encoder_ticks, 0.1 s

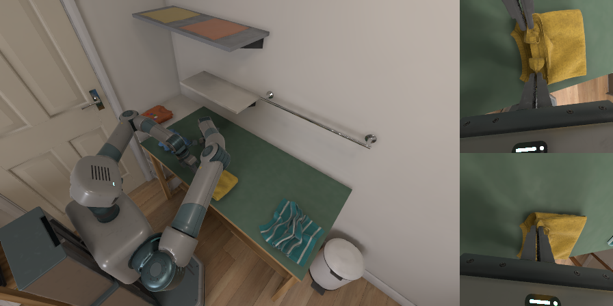R joints 106 -17 -121 51 -58 98 60, 615 86 49, -17 -37 -91, 3 -93 37, 4. L joints 91 44 -88 131 -97 70 -91, 497 86 48, 17 -37 -91, -3 -93 37, 4. Torso joints 536. Base. Camera 75 -496 995, 52 44 -73, 66 -75 2
3249,1856,674,2630,1390,3159,2725,4,3078,2549,1049,3541,941,2841,1008,4,536,0,0,2048

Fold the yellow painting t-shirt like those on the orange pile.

3248,1854,673,2626,1390,3161,2723,9,3078,2549,1049,3541,942,2840,1007,9,536,0,0,2048
